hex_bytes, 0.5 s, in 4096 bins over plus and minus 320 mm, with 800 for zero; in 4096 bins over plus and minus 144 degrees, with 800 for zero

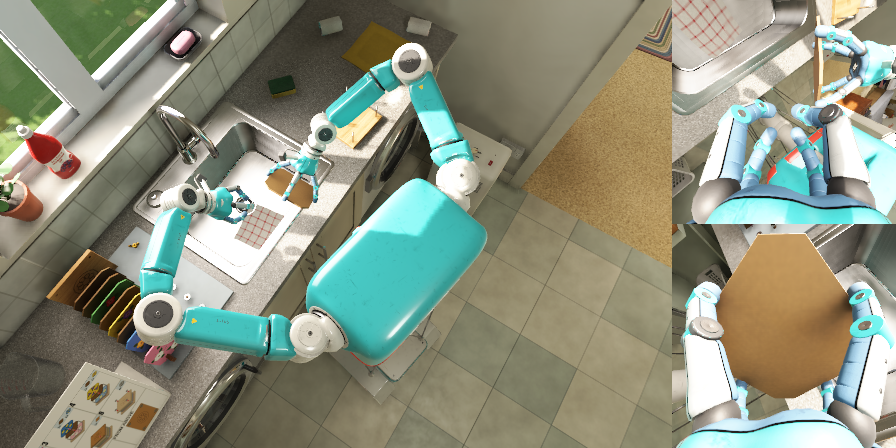R -167 1243 591, -48 71 -51, 17 65 74, 126, tips 0 -81 118, 81 0 118, 0 79 119, -79 0 119. L -286 1153 494, 52 81 27, 10 -38 92, 28, tips 0 20 123, 21 0 123, 0 -21 123, -20 0 123. Base. Camera 1438, -2 93 35, 100 3 0

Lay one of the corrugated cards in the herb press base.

7D8ABD64E7397D184F0008008008008008008007FA7F98048078008029074FA6D0992824945C81800800800800800800800800800800800800800800800
